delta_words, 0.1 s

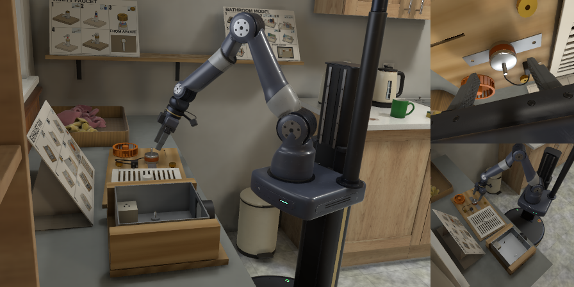R -190 502 1519, -42 90 -8, 19 0 -98, 80. Base. Camera 593, 2 31 95, 100 -6 0

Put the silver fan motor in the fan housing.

R left 2 down 5 tipaway 0 B500500500
